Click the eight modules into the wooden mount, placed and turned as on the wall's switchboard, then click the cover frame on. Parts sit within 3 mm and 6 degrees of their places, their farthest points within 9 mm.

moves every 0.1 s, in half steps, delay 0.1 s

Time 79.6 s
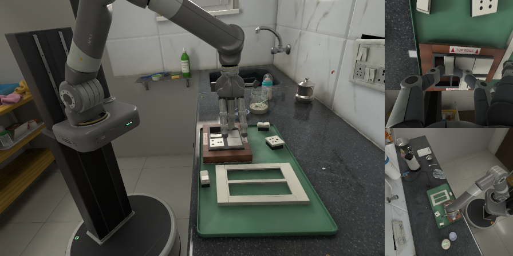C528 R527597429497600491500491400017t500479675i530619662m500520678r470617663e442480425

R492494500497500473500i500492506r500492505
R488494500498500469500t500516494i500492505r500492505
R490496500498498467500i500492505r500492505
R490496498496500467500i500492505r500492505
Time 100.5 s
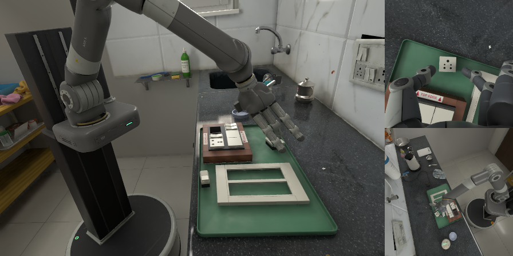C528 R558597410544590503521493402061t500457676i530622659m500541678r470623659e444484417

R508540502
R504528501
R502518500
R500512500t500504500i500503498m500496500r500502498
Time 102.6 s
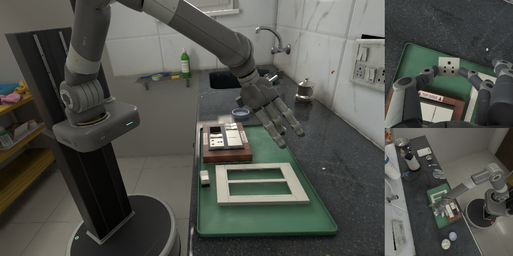C528 R559593410544590503521493402044t500465675i530602672m500533677r470603674e443483417

R477488512500502500500
R455478522500506500500i500494503
R434476532500510500500
R421482537500512500500
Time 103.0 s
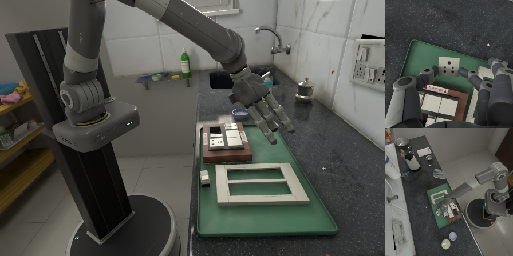C528 R550589415545589501517493402044t500465675i530596676m500533677r470602674e435477423

R414492540500512502500
R413498540500512502500
R414504542500512500500
R412508542500512502500
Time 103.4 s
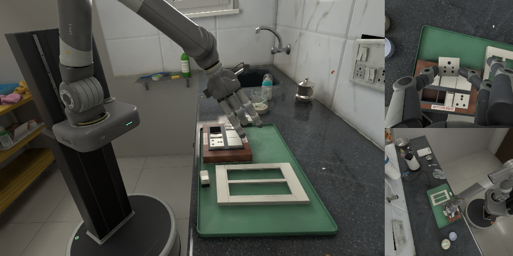C528 R531589423545589497507493401044t500465675i530595676m500533677r470602674e420469433

R414516540500512502500
R421524537500512502500
R435528530500510502500
R454524524500506502500
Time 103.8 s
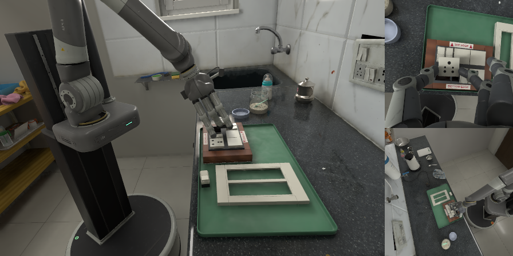C528 R513593431544589492498492400044t500465675i530595676m500533677r470602674e408466440

R477514512
hold
hold
R500500500
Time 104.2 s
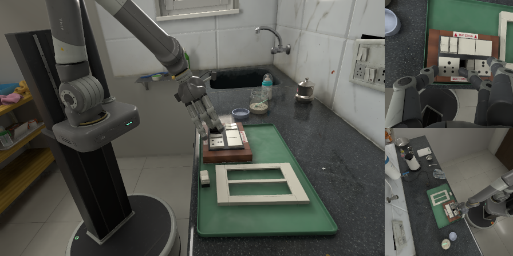C528 R510595432544590492497492400044t500465675i530595676m500533677r470602674e407466441

hold
R502502500
R504504501500502498500
R502512500
R500518500
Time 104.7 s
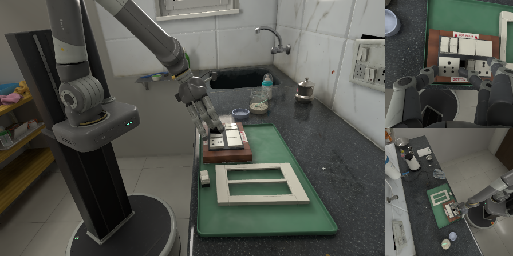C528 R511596432544589492496492400044t500465675i530595676m500533677r470602674e409466441

R500518500
R500514500
hold
hold
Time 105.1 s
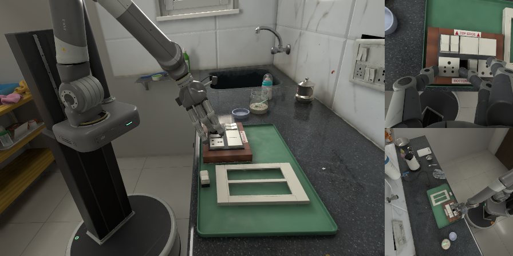C528 R510599432544589492496493400044t500465675i530595676m500533677r470602674e411467440

hold
Rt500509498m500486497r500503498
R500500500500500498500t500501500m500499500r500501500
Rt500498500m500501500
Rt500497500m500502500r500501499
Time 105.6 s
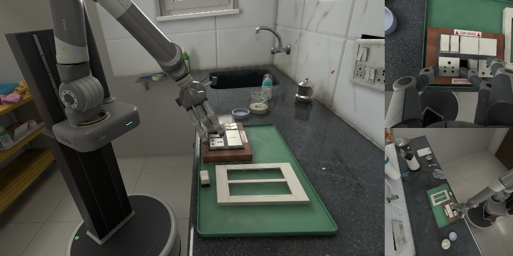C528 R511599432545589492496493400047t500464676i530595676m500534678r470601674e411467440

Rt500496500m500503500
R498498500t500494500i500509496m500505500r500507496
R498482500i500519490m500505500r500515490
R500466500500500502500t500505500i500528482m500495500r500522484
